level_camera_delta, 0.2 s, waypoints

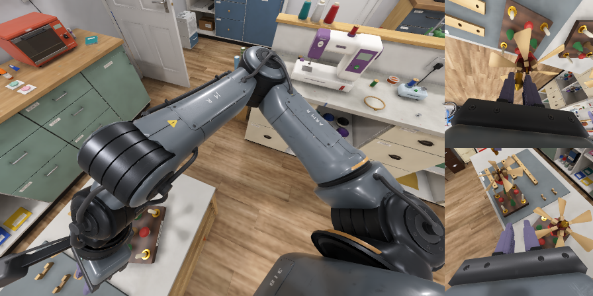R -249 364 -65, -48 72 -50, -72 -1 69, 23. L -459 399 -358, 43 90 2, 20 -12 97, 21. Base. Camera 718, 0 86 51, 100 0 0

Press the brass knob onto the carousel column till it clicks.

R500500500 L515497511495486490479
